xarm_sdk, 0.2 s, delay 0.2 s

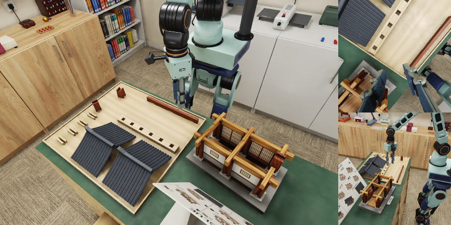R 436 103 198, 0 1 -100, -64 -77 -1, 42. Base. Camera 880 407 691, -54 -43 -72, -57 82 -6
arm.set_servo_cartesian([436.1, 102.6, 197.6, -179.6, 0.2, -39.4])
arm.set_gripper_position(258)
base.move(0.0, 0.0, 0.0)

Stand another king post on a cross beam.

arm.set_servo_cartesian([426.4, 6.4, 182.7, -180.0, 0.5, -47.3])
base.move(0.0, -0.2, 0.0)
